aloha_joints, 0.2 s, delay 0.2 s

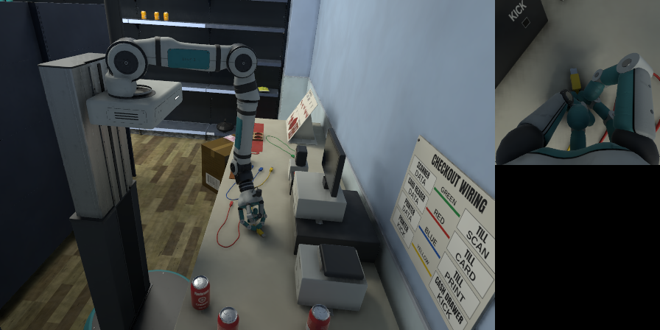R joints -18 83 99 76 -46 148, 507 -35 17, 35 -61 -71, -79 20 -57, 27, tips 0 27 103, 25 -8 108, 1 11 137, 16 -21 73, -11 3 135. Torso joints 981. Base. Camera 507 -940 760, -5 88 -46, 99 9 5
[-0.319, 1.451, 1.734, 1.325, -0.794, 2.576, 0.17, 0.000, 0.027, 0.103, 0.025, -0.008, 0.108, 0.001, 0.011, 0.137, 0.016, -0.021, 0.073, -0.011, 0.003, 0.135, 0.981, 0.000, 0.000, 0.000]

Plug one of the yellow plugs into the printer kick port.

[-0.318, 1.451, 1.735, 1.324, -0.794, 2.577, 0.21, 0.000, 0.032, 0.090, 0.025, -0.009, 0.109, 0.009, 0.016, 0.137, 0.013, -0.019, 0.088, -0.018, -0.004, 0.135, 0.981, 0.000, 0.000, 0.000]
